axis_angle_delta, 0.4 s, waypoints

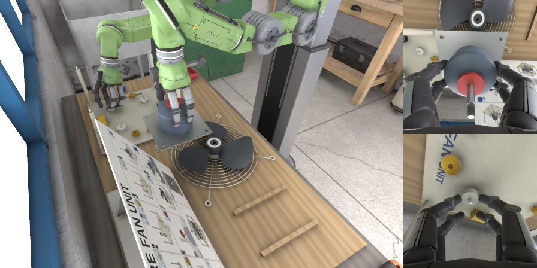R 731 -62 55, 30 16 -94, -49 87 0, 29, tips 18 -21 147, 18 23 146, -18 20 146, -18 -19 146. L 595 275 215, 0 0 -100, 1 100 0, 78, tips 18 48 147, 18 -46 147, -18 -46 147, -18 49 147. Base. Camera 782 766 630, -34 -63 -69, -88 47 1

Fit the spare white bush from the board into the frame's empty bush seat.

right position: 0.0 0.0 -1.0; rotation: -0.03 -0.98 0.19 0.1; gripper: 2.9; thumb: 0.0 -0.1 0.0; index: 0.0 0.1 0.0; middle: 0.0 -0.1 0.0; ring: 0.0 0.1 0.0
left position: -0.1 -0.1 0.6; rotation: -0.10 -0.40 -0.91 0.4; gripper: 6.2; thumb: -0.1 -3.0 -0.5; index: 0.4 4.7 -1.4; middle: 0.4 4.7 -1.3; ring: 0.4 -5.0 -1.4
base: 0.0 0.1 0.0
